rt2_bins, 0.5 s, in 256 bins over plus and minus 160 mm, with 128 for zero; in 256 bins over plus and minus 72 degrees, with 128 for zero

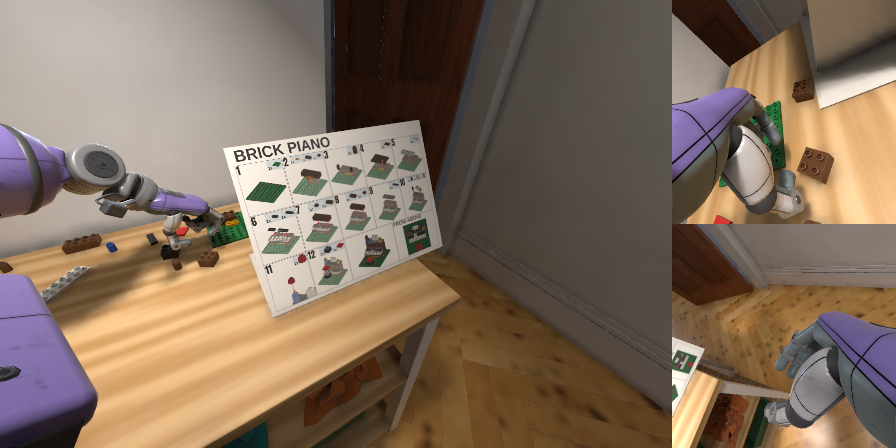R 507 -315 271, -14 81 -56, 86 -19 -48, 37, tips 15 21 124, 24 73 125, 6 72 125, -10 40 66. L 385 542 49, 1 1 -100, -98 18 -1, 20, tips 17 -23 106, 17 -71 108, 7 -43 74, -10 -40 66. Base. Head 35 35. Camera 201 50 398, 67 47 -57, 57 -82 0

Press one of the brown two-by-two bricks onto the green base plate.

0 128 128 128 128 128 128 157 128 128 128 128 128 128 128 128 128 128 128 128 124 125 123 128 128 126 202 128 128 128 128 128 128 128 128 128 128 128 128 128 128 128 128 128
